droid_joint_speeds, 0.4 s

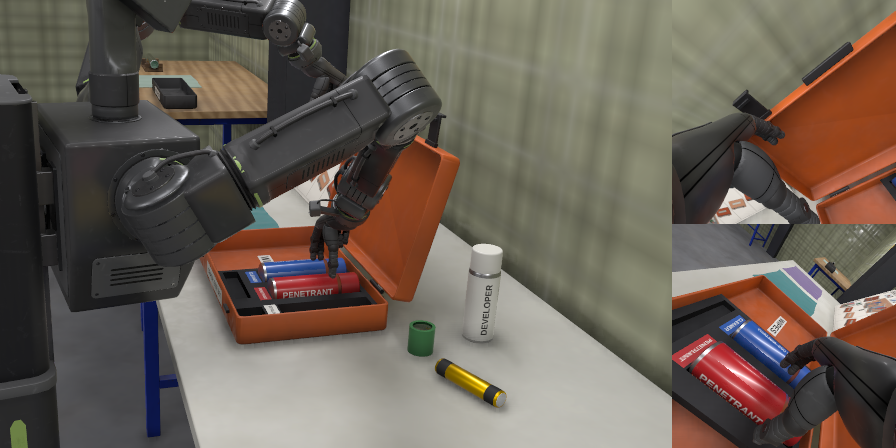R joints 119 7 -133 103 -28 15 141, 426 90 84, -7 2 -100, 12 99 1, 68, tips 12 -1 105, 20 79 106, 5 79 105, -9 35 49, -19 34 45. L joints -22 129 36 108 101 -57 45, 517 270 305, 0 0 -100, -100 0 0, 81, tips 13 11 103, 20 -89 104, 5 -90 105, -8 -33 56, -18 -32 50. Torso joints 663. Base. Camera -178 -1089 607, 44 84 -32, 89 -45 5

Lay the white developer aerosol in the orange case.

[-0.22, 0.91, 0.32, 0.17, -0.39, 0.44, -0.80, 0.00, 0.001, -0.003, 0.000, 0.000, 0.003, 0.000, 0.000, 0.004, 0.000, 0.000, -0.001, 0.006, 0.001, -0.001, 0.003, 0.00, -0.01, 0.00, 0.00, 0.00, 0.00, 0.00, 0.00, 0.000, 0.000, 0.000, 0.000, 0.000, 0.000, 0.000, 0.000, 0.000, 0.000, 0.000, 0.000, 0.000, 0.000, 0.000, 0.002, 0.000, 0.000, 0.000]
